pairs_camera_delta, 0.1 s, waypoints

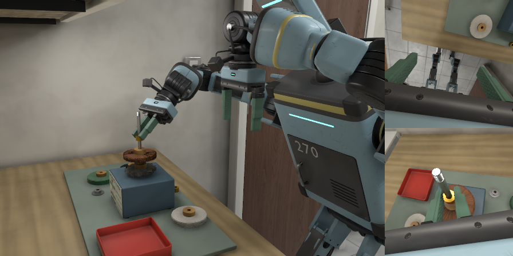R -155 19 1007, -52 76 -39, -74 -18 65, 19. L 112 -20 801, -1 97 25, -44 -23 87, 110. Base. Camera 507, 1 -97 -25

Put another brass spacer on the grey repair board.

R: position x=+0 y=-54 z=-14 rotation rx=+0.0 ry=+0.0 rz=+0.1 grip=-10 | L: position x=+1 y=+0 z=+0 | base forward=+0 left=+0 turn_left=+0.0
